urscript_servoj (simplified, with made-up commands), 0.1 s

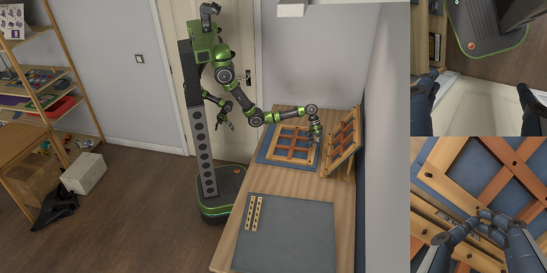R joints 11 21 80 -33 -85 -119, 590 -374 874, -6 5 -100, -27 96 7, 0, tips 0 -6 145, 12 10 147, -12 4 145. L joints -24 -41 103 1 -98 1, 91 216 684, 7 -3 -100, -92 39 -7, 126, tips 0 75 145, 12 -74 147, -12 -74 147. Torso joints 670. Base. Camera -142 -1860 2205, 2 80 -60, 98 -13 -13
right: servoj([0.1929, 0.3612, 1.4010, -0.5726, -1.4900, -2.0854])
right: rq_move(255)
right: set_thumb([0.000, -0.006, 0.145])
right: set_index([0.012, 0.010, 0.147])
right: set_middle([-0.012, 0.004, 0.145])
left: servoj([-0.4202, -0.7234, 1.8058, 0.0115, -1.7055, 0.0187])
left: rq_move(0)
left: set_thumb([0.000, 0.075, 0.145])
left: set_index([0.012, -0.074, 0.147])
left: set_middle([-0.012, -0.074, 0.147])
set_torso([0.670])
set_base([0.000, 0.000, 0.0000])

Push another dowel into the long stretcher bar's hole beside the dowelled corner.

right: servoj([0.1914, 0.3629, 1.3954, -0.5677, -1.4839, -2.0820])
right: set_thumb([0.000, -0.005, 0.145])
right: set_index([0.012, 0.004, 0.145])
right: set_middle([-0.012, 0.006, 0.146])
set_base([0.000, 0.000, 0.0001])
